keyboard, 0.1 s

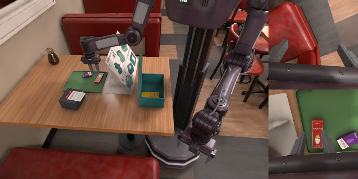R -305 721 947, 8 100 -6, -98 9 15, 33. L 209 671 316, 0 100 0, 82 0 -58, 110. Base. Camera 835, -3 69 72, 100 4 0

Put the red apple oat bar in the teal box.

R> f10 w8 i1 e1 z21
